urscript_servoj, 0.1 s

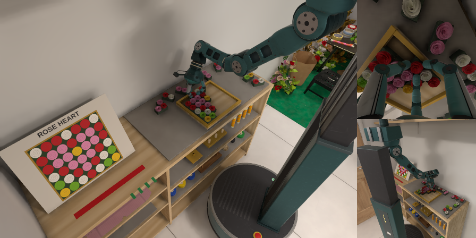R joints 27 31 52 37 -98 68, 496 -140 820, 0 0 -100, -9 -100 0, 32, tips 0 -24 152, 22 13 153, -21 12 152. Torso joints 760. Base. Camera 129 765 1731, 29 -58 -76, -89 -45 0
servoj([0.4749, 0.5402, 0.9017, 0.6461, -1.7115, 1.1885])
rq_move(199)
set_thumb([0.000, -0.024, 0.152])
set_index([0.022, 0.013, 0.153])
set_middle([-0.021, 0.012, 0.152])
set_torso([0.760])
set_base([0.000, 0.000, 0.0000])

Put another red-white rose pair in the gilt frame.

servoj([0.4832, 0.5304, 0.9784, 0.6504, -1.7723, 1.2194])
rq_move(197)
set_thumb([0.000, -0.025, 0.152])
set_index([0.022, 0.013, 0.152])
set_base([0.000, 0.000, -0.0001])
